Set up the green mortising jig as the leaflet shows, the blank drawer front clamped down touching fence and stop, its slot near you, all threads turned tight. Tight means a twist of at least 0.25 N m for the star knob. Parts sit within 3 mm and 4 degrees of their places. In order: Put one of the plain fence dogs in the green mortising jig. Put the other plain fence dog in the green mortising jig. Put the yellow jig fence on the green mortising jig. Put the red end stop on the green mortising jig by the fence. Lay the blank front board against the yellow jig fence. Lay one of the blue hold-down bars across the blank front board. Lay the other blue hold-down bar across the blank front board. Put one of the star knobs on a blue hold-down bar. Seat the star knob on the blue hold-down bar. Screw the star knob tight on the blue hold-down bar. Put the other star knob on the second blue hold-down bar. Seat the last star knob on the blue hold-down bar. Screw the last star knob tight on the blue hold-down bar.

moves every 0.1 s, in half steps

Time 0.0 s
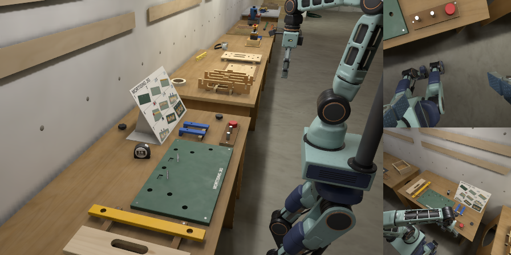C528 R605606575500600500528500596138e647523499

hold
hold
Re514502508
Re523506512
hold
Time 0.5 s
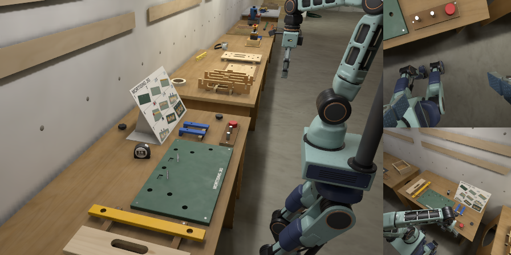C528 R605606575500600500528500596138e649524500

hold
hold
B502500500
B512501501
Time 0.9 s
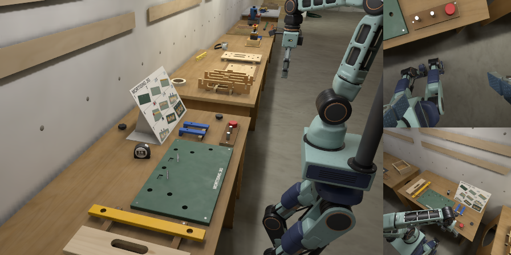C528 R605606575500600500528500596138e649524500

B527503502
B541505502
B551506502
B555506503
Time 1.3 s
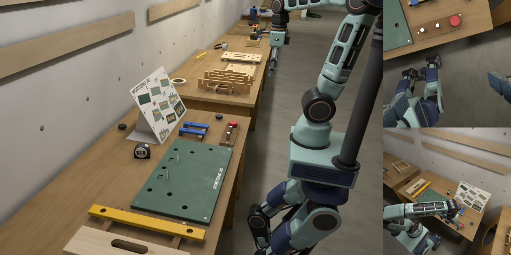C528 R592606578500600500528500596138e634524503

B554506503
B547505503
B537504502
B522502501
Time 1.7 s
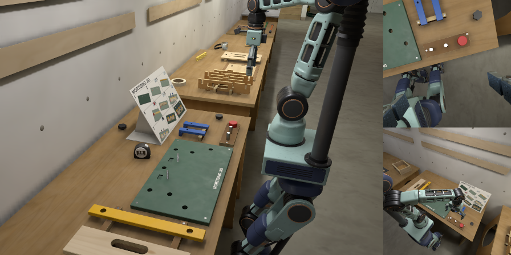C528 R569606581500600500527500596138e613524507

hold
hold
hold
hold
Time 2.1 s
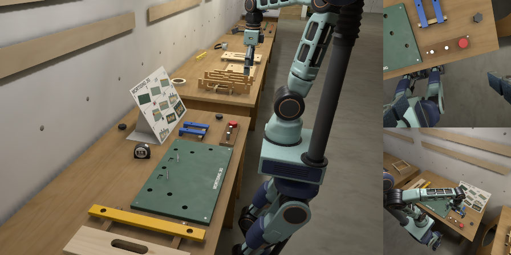C528 R566606582500600500527500596138e611524508

hold
hold
R497514501500500500460
R493534505500500500460
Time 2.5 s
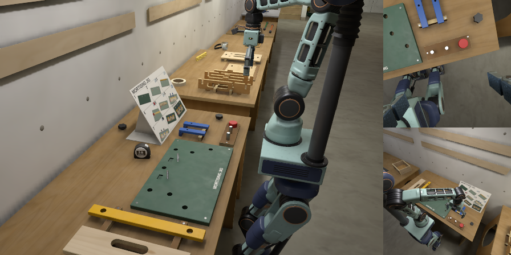C528 R566607582500600500527500596137e611524508

R486562509500500500460
R483586511500500500460
R477600513500500500460
R475606514502500501460
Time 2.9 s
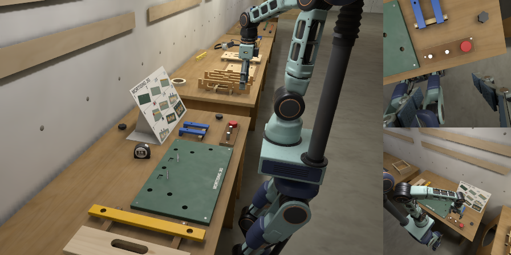C528 R562624584500600499527501596088e597522511

R476608515502500501460
R479606514502500501467
R478604516
R479606514
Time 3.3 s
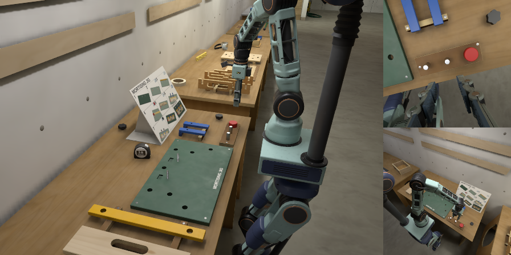C528 R557648587500600499527501596040e569525519

R482604513
R483598511
R487570507502500501500
R494542503
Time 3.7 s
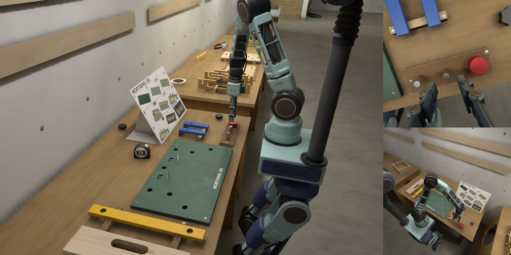C528 R553668589501600499527500596040e554533530

R497520501
hold
hold
hold
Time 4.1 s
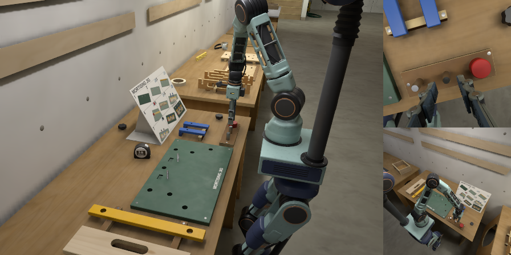C528 R553671590500600500527500596040e553535532

hold
R498514499
R499528497
R501538498
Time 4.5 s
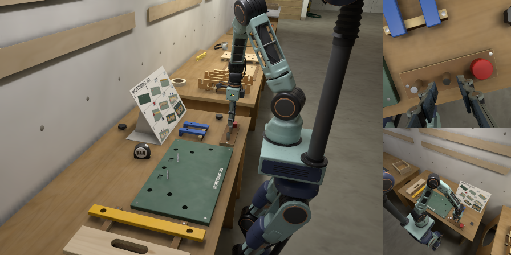C528 R553674589500600500527500596040e552536534

R501540498e480520525
R501534498
R500526500
R500514500
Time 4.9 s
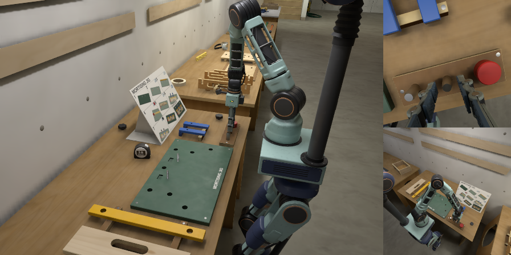C528 R553681589500600500527500596040e549539539

hold
R498500499
R500500500500500500460
hold
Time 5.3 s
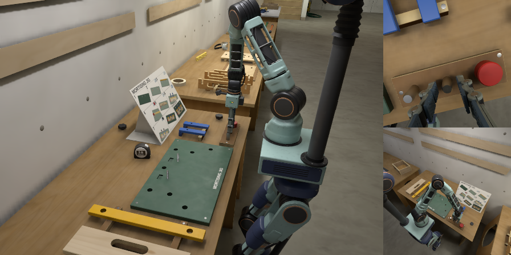C528 R553682589500600500527500596033e549540539

R500500500
hold
hold
hold
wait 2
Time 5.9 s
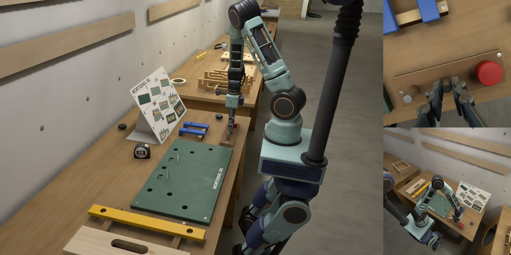C528 R553682589500600500527500596018e549540539

R500492500
R500484500
R500470500
R500460500
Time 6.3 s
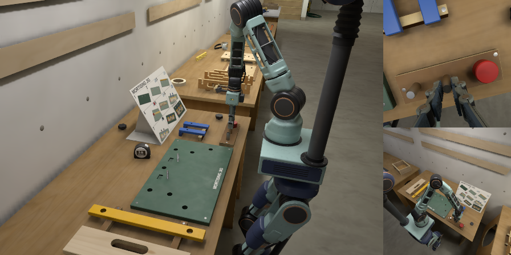C528 R553677589500600500527500596018e550538537

R494448494
R487444486
R469458470
R451480451
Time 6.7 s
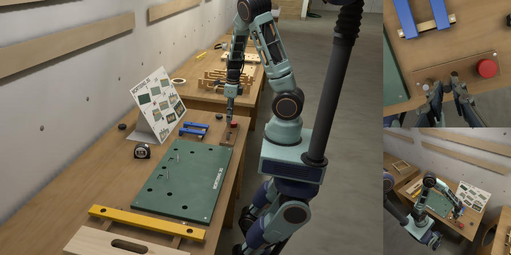C528 R550667586500600500527500596018e554532527

R434492438
R425500428e491494448
R426502427e490498451
R424502426e490498454
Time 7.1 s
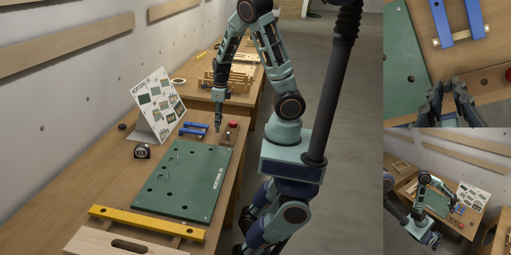C528 R532667569501600501527499596018e553531516

R426502427e490500459
R424504426e489504460
R426502427e488506459
R426502427
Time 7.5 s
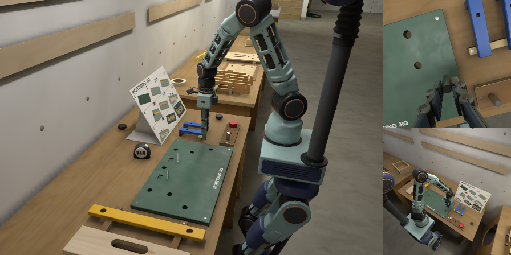C528 R516667552501600500527500596018e550532506

R430506431
R439510440
R458516460
R481520481
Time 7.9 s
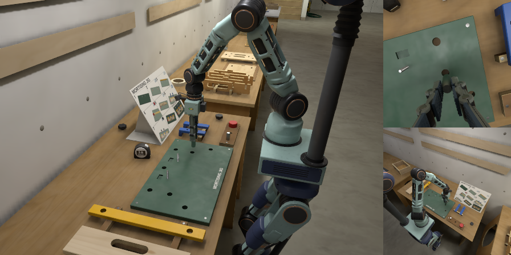C528 R505670541501600500527500596018e545534499

R494514494
hold
hold
hold
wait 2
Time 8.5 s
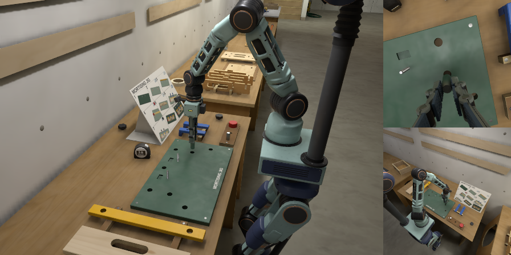C528 R505671541500600500527500596018e544535500

R499516502
R498532504
R498528504
R499516502
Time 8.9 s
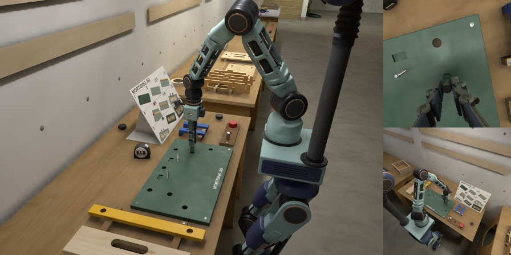C528 R504676542500600500527500596018e540537501

R501510498
R501512498
R500518500
R500522500
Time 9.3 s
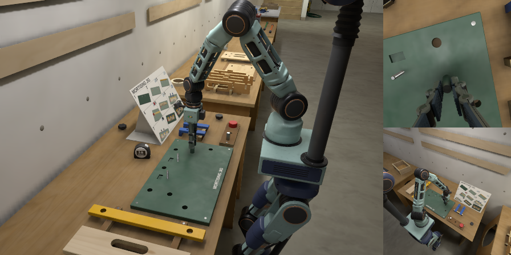C528 R505679541500600500527500596018e538539502

R500518500
R500510500
R500504500
hold
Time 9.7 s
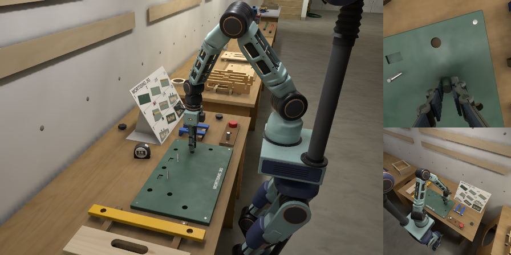C528 R504682541500600500527500596018e537540503

hold
R500504500500500500518
hold
hold
hold
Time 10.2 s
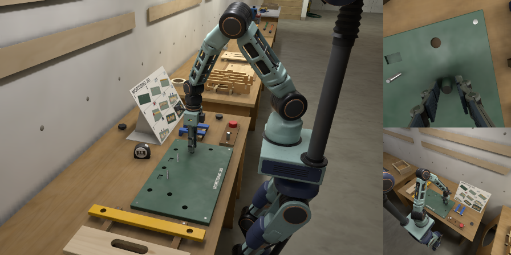C528 R504682541500600500527500596036e536540503

hold
hold
R500494500
R500486500
R500476500
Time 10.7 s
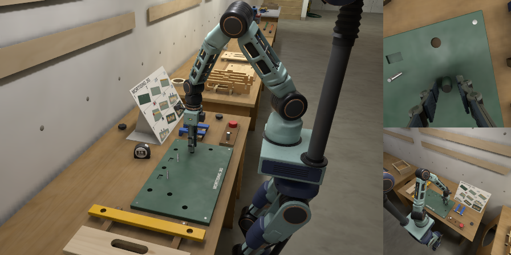C528 R505681541500600500527500596036e537539503

R500464500e521484482
R508454506500500500504
R521450516
R545456531
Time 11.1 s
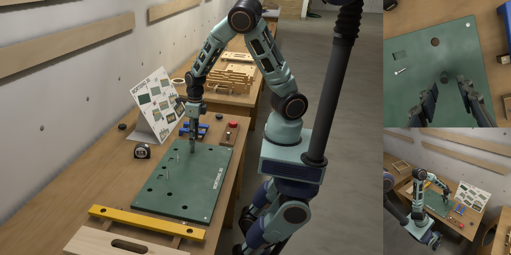C528 R507671543500600500527500596040e544535501

R568468547
R584480558
R592490562
R592498562
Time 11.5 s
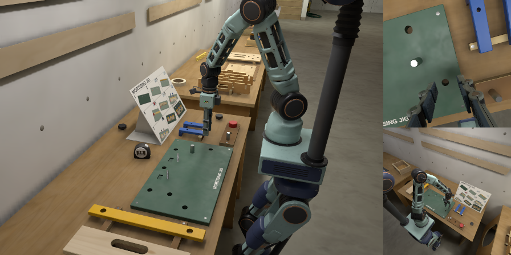C528 R523666555499600500527501596040e555529508

R591504564
R587506562
R583510557
R566514546e492508532
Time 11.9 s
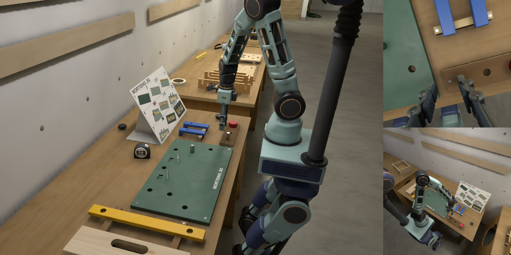C528 R540667567499600499527501596040e559528517

R543518530
R522516514
hold
hold
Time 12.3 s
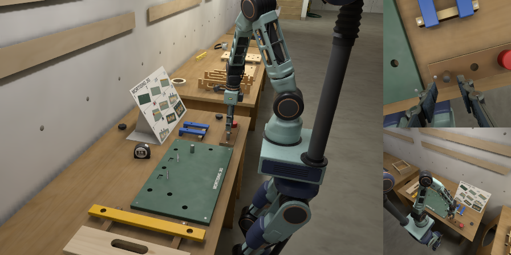C528 R549670572500600500527500596040e557530521

hold
hold
R499516502
R497530501
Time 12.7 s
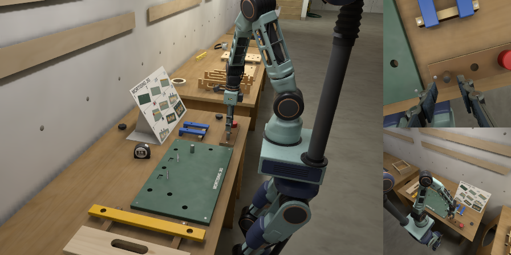C528 R548672572500600500527500596040e555530522

R497538501
R500540500
R500536500
R500526500
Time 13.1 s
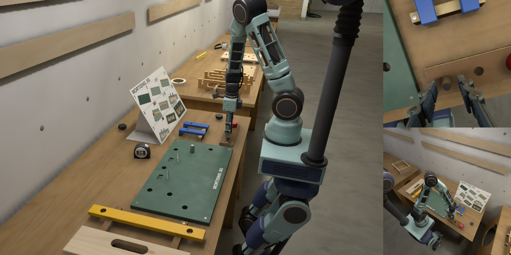C528 R548680572500600500527500596040e550534528

R501514498
hold
R500500500
hold
R499500502500500500460
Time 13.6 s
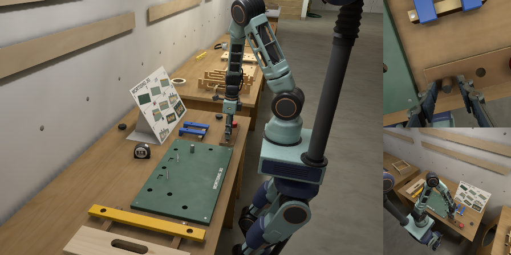C528 R548682572500600500527500596040e550535530

hold
hold
hold
hold
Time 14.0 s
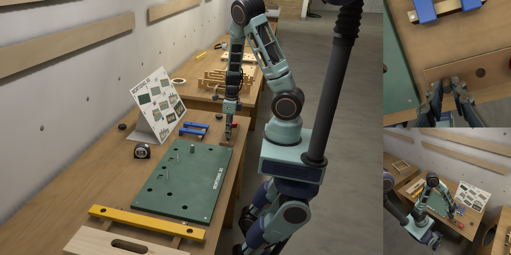C528 R548682572500600500527500596019e550535530

hold
hold
hold
R500492500
R501482498
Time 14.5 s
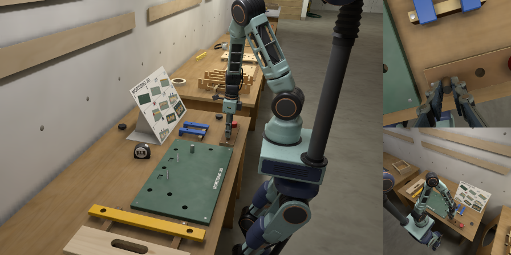C528 R548681573500600500527500596018e550535529

R501470498
R498460499
R496450495
R490446485
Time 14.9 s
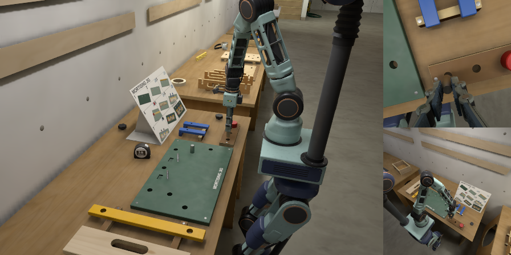C528 R548673572500600500527500596018e555531522

R479458464
R465476443
R454490425e517490450
R449498416
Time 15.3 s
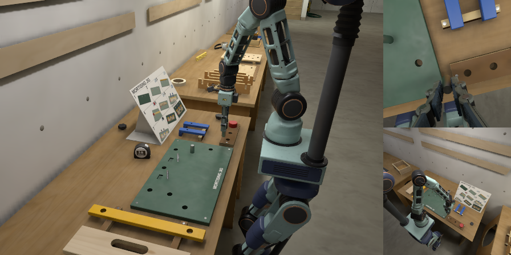C528 R540666558500600500527499596018e562527511

R445502412
R445502412
R444500414
R445500412
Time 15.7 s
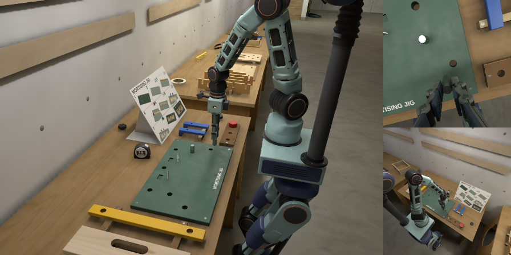C528 R528667539501600501527499596018e564526503

R445500412
R445500412
R443500411
R447500413e485510456
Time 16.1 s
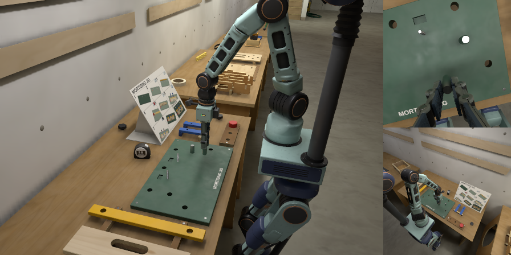C528 R517667522501600501527499596018e562527495

R447500413e484512453
R445500412e485514456
R444502414
R447502413
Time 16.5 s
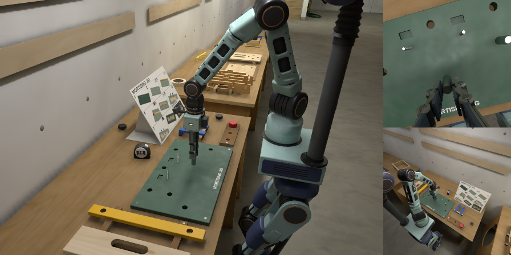C528 R506667503501600501527499596018e559530484

R445500412
R445500412
R445500412
R446502415e482528452
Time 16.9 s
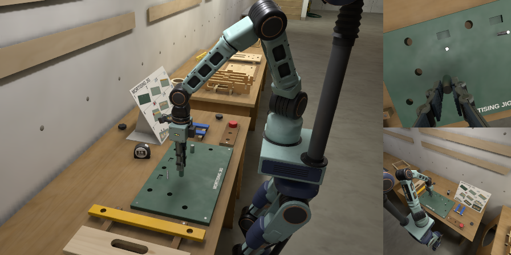C528 R494667483501600501527499596018e554535474

R450506419e481530454
R457510432e480530460
R472516455e482524475
R484520478
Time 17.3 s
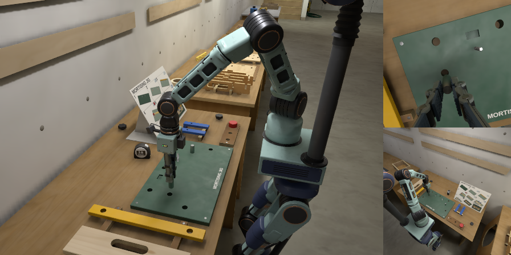C528 R485670468501600500527499596018e550542465

R495514493
hold
hold
hold
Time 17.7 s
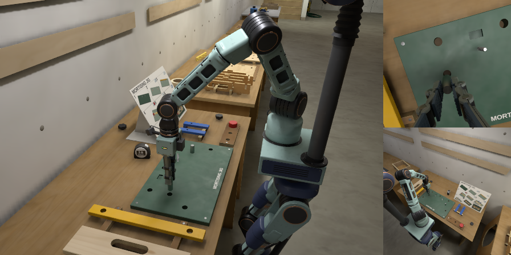C528 R484671468500600500527500596018e549543465

R498516504
R495530504
R496528503
R499516502
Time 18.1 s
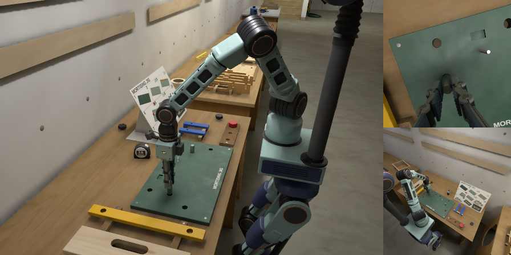C528 R484677468500600500527500596018e546545464

R500510500
R500512500
R500518500
R500522500501500498500
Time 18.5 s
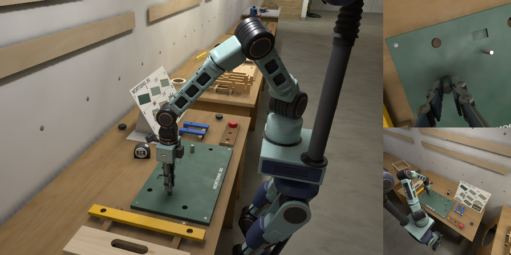C528 R484680468501600500527500596018e545547464

R500518500
R500512500
hold
hold
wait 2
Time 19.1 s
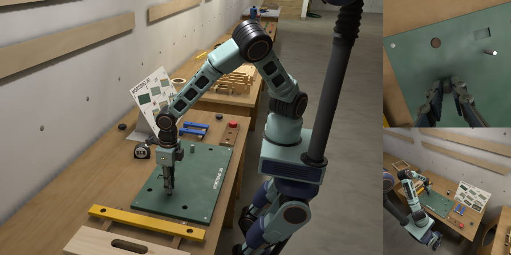C528 R484682468501600500527500596018e543548463

R500502500500500500518
hold
hold
hold
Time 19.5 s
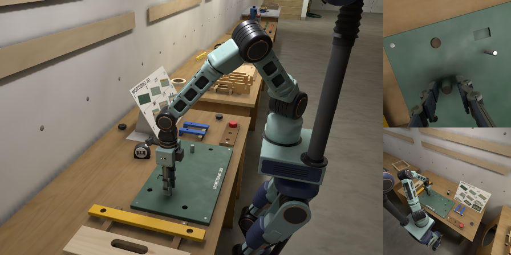C528 R484682468501600500527500596036e543548463

hold
hold
R500494500
R500486500
R500476500
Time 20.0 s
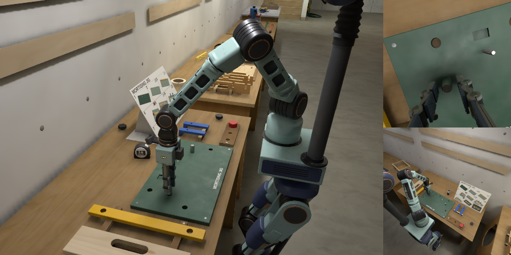C528 R484681468501600500527500596036e543548463

R500464500
R497456494500500500528
R491456482
R481464458
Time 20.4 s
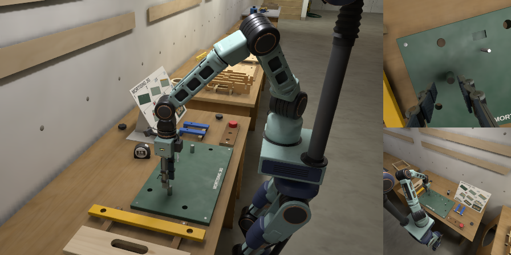C528 R482671465501600500527500596049e548544464

R470480432e504520466
R464492415
R459494406
R458494408499500502500
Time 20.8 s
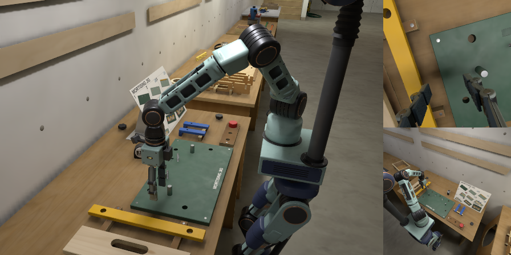C528 R474668447501600501527499596064e547550457

R460496409
R464506418
R472522438
R480532460
